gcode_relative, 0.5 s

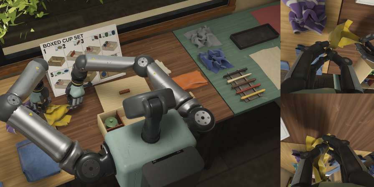R 578 164 74, -10 31 -95, -95 -30 0, 0, tips 0 -9 145, 23 -4 145, 0 8 148, -23 1 145. L 561 308 151, 0 2 -100, 6 -100 -2, 0, tips 0 4 145, 23 -4 146, 0 -13 147, -23 3 145. Base. Camera -522 378 1554, 55 -30 -78, -42 -91 5

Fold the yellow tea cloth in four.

T1 G91 G1 X0.2 Y-0.5 Z0.8
T2 G91 G1 X0.2 Y-0.1 Z0.4 A0.0 B-0.2 C0.5 S0.0
